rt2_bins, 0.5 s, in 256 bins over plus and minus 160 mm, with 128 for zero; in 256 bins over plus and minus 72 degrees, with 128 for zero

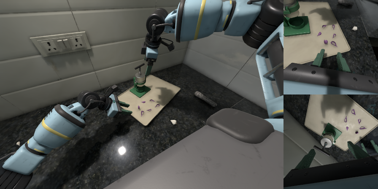R 593 -286 247, 29 2 -96, -88 41 -26, 106. L 490 -118 77, -7 -73 -68, -100 10 -1, 40. Base. Head -27 45. Camera 168 -37 513, 63 -32 -71, -46 -89 0

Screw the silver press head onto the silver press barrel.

0 95 125 127 123 112 149 10 128 128 128 128 128 128 162 128 128 128 128 128
